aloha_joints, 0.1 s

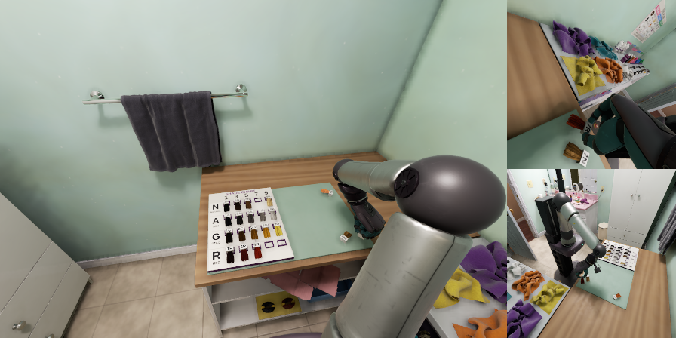R joints 40 29 23 97 -41 83 139, 398 -253 64, 1 0 -100, -78 -62 0, 8, tips 15 30 124, 15 63 125, 6 44 66, -10 40 58, -21 40 53. Torso joints 519. Base. Camera 28 146 639, 79 -6 -61, -7 -100 0
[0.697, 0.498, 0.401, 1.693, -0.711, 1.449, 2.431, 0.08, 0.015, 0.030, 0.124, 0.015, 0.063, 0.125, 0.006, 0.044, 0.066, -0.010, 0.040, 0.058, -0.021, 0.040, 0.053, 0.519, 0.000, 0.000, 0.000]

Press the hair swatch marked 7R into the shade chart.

[0.697, 0.322, 0.482, 1.875, -0.810, 1.282, 2.177, 0.00, 0.016, 0.046, 0.119, 0.017, 0.048, 0.120, 0.006, 0.044, 0.064, -0.010, 0.041, 0.057, -0.021, 0.040, 0.052, 0.519, 0.000, 0.000, 0.000]
